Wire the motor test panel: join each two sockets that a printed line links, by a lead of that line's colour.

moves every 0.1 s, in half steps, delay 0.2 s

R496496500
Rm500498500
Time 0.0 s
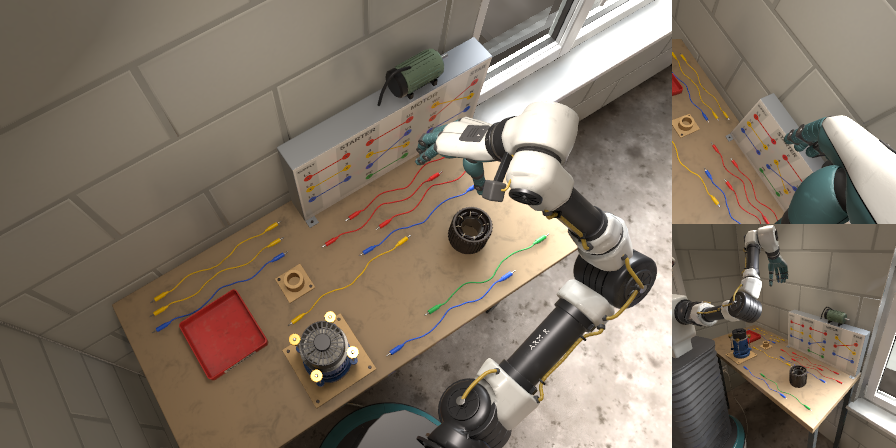C567 R541712363500600500417500556096t515488623i521606624m504606625r487607622l472604602e604722320

Ri498500500m500481499r500489501l500498501
Ri496500500m500456485r500458494l502476507
Ri495500500m502446462r502437467l506446496
Rm502461457r503451448l507440468
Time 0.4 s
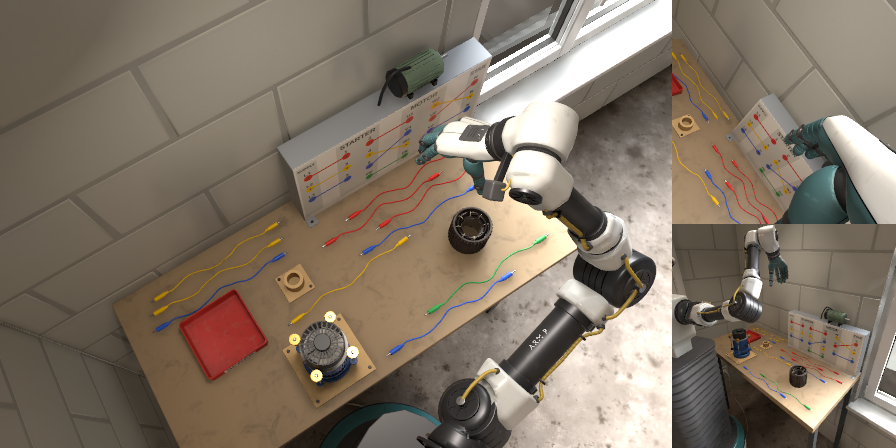C567 R541712363500600500417500556096t515488623i520606624m504593625r487598623l472602604e604723320

Ri498500500m502484470r502479458l505464455
Rl501490466
Rm500499494
Rm500500496r500500498l500502495
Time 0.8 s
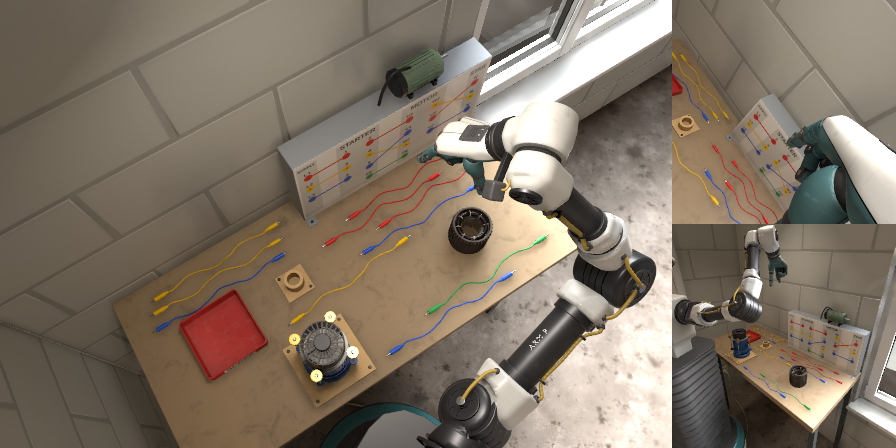C567 R541712363500600500417500556072t515488623i516605624m506544579r490539572l479538569e604723320

R496490498r500500498l500501497e498500504
R496478498r500500498l501500498e498488504
R496468498r500500498e497478505
R494470499e496482509
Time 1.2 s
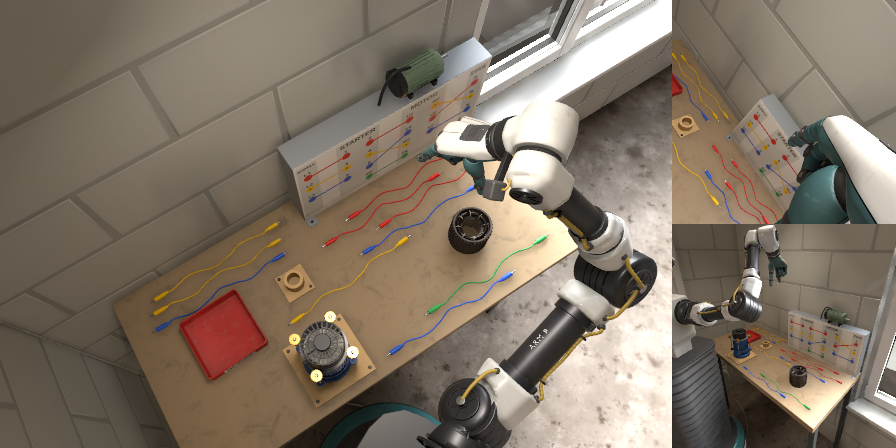C567 R541711363500600500417500556072t515488623i515606624m506544575r490539569l478539560e604722320

hold
Rr500501499
hold
hold
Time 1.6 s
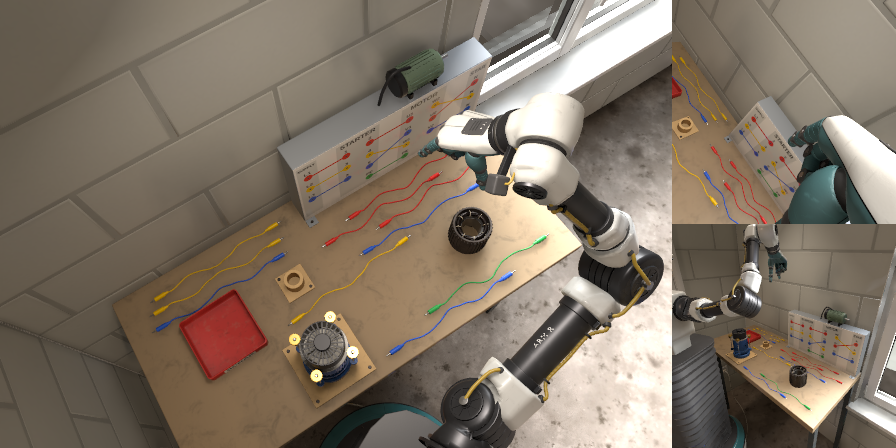C567 R540707363500600500417500556072t515488623i515606624m506544575r490539567l479539560e604717320

hold
hold
B501505504
B504518515
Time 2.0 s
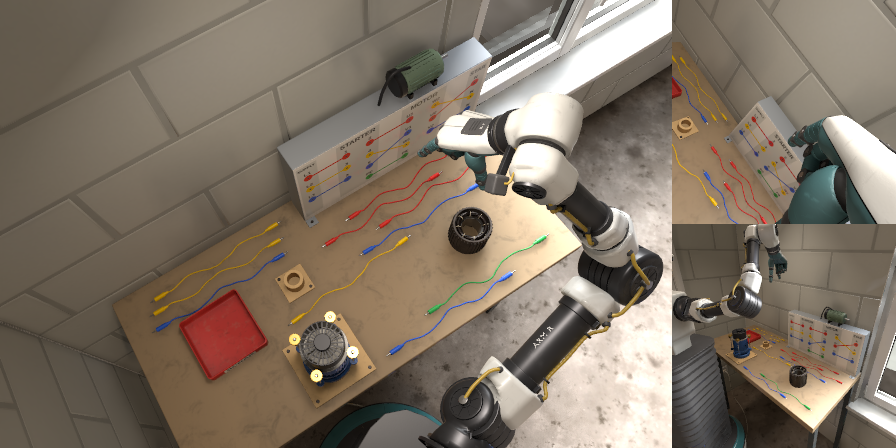C567 R540707363500600500417500556072t515488623i515606624m506544575r490540567l479539560e604718320

B507533527
B509543534
B509543534
B507534527
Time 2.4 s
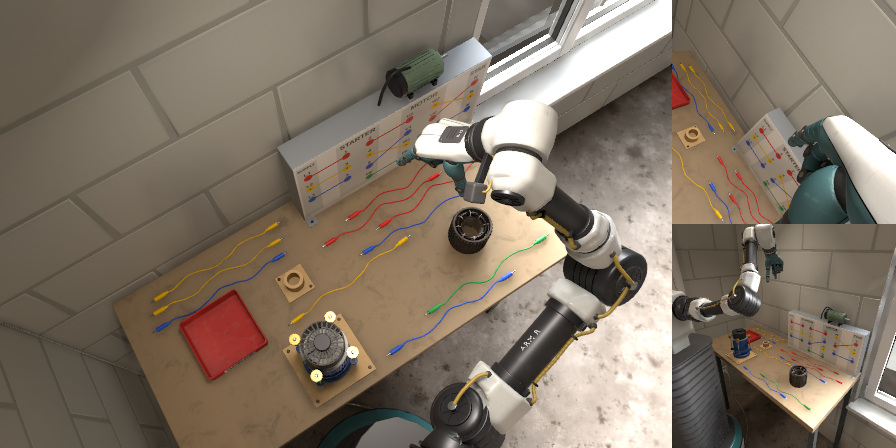C567 R528708358499600499414500552072t515488623i515606624m506544575r490540567l479539560e596717317

B504518514
B503511509
B506518517
B511532529
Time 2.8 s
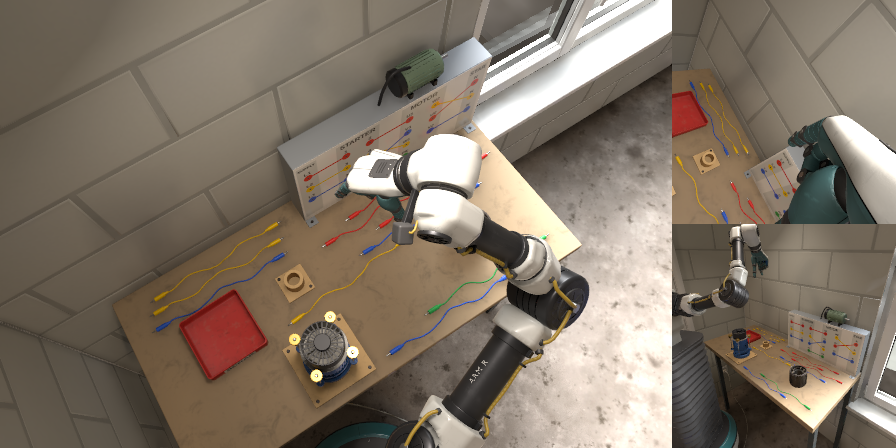C567 R506706346501600501411500546072t515488623i515606624m506544575r490540567l479539560e577718313

B514541535
B514540533
B511531525
B505515512
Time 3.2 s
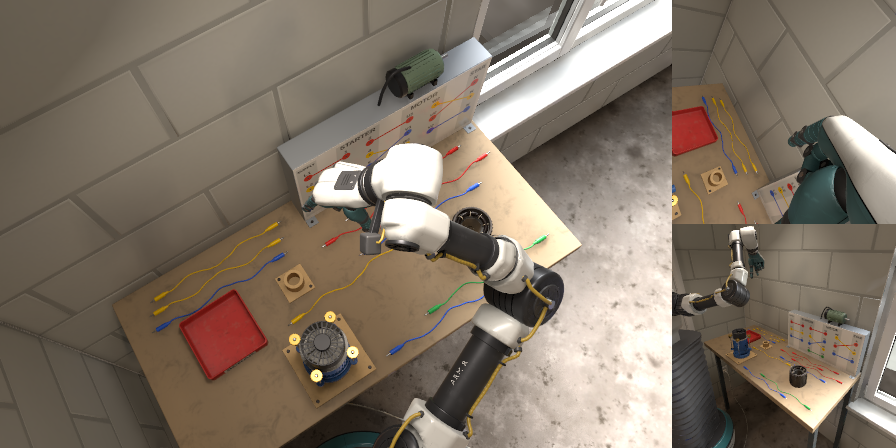C567 R487708338500600499408500538072t515488623i515606624m506544575r490540567l479539560e562716308

hold
hold
hold
hold
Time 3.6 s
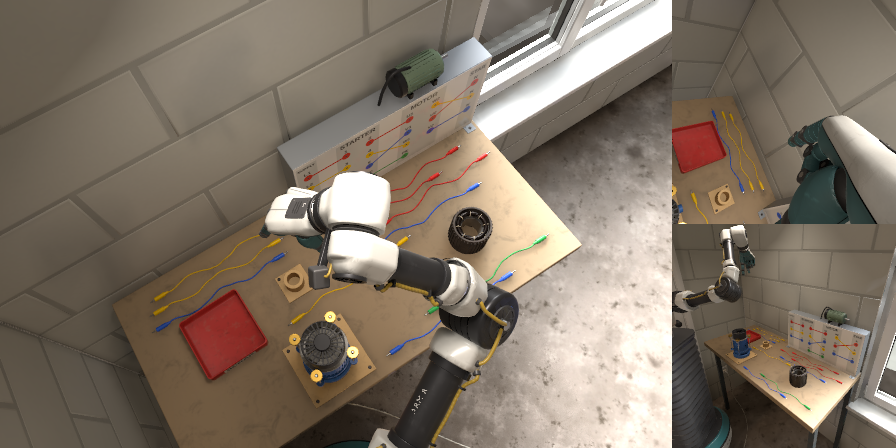C567 R477707332500600500406500535072t515488623i515606624m506544575r490540567l479539560e549719306

hold
hold
hold
hold
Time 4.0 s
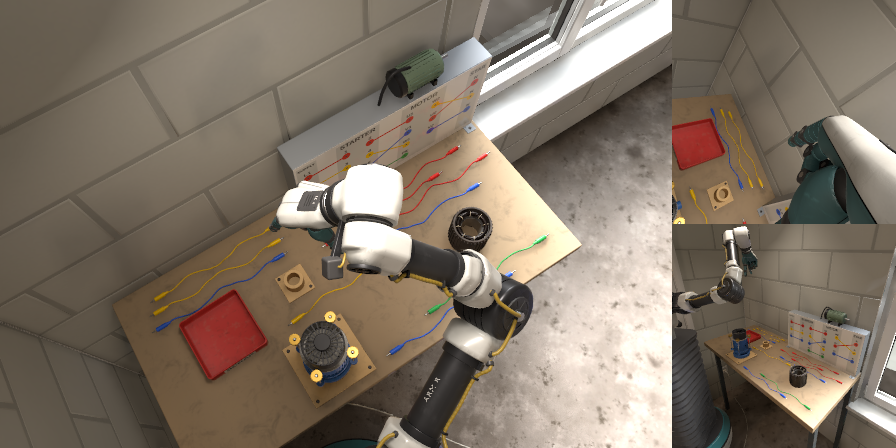C567 R478707332500600500406500535072t515488623i515606624m506544575r490540567l479539560e551717305

hold
hold
hold
R491496496
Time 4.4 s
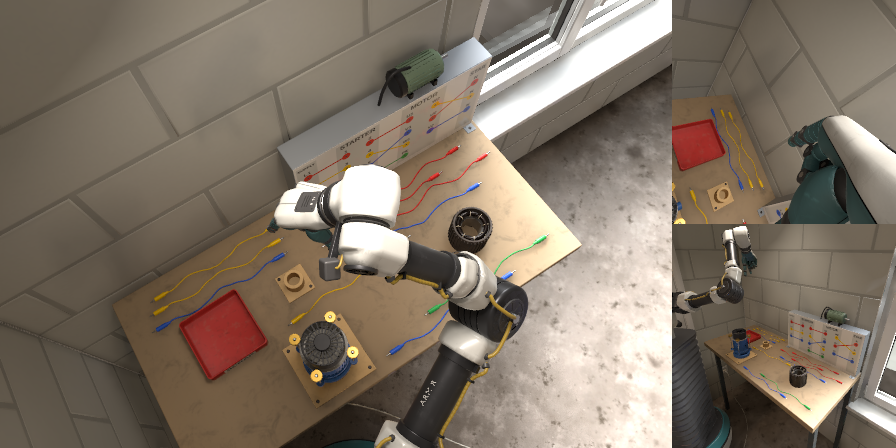C567 R478707333500600500406500535072t515488623i515606624m506544575r490540567l479539560e550718306

R487496500502500501500
R484500510500500504500
R479502519499500506500
R476504526499500506500
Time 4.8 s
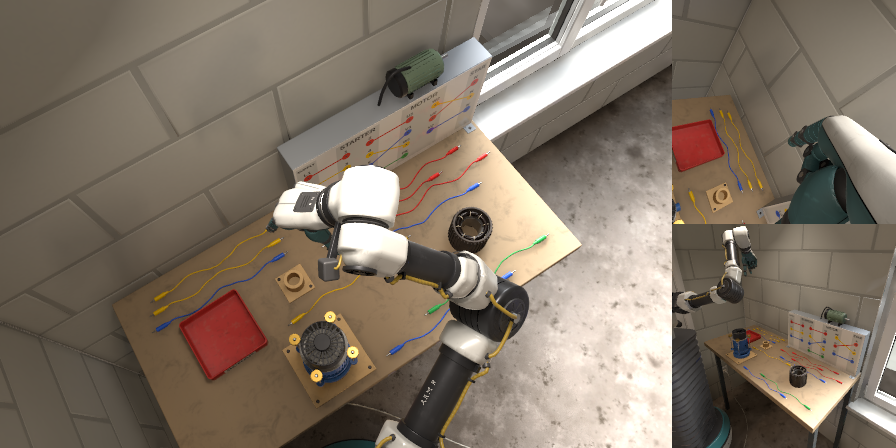C567 R477707333499600500406499535072t515488623i515606624m506544575r490540567l479539560e551718306

R470506528498500508500
R463508529497500510500
R457512532497500510500
R453514535499502511500
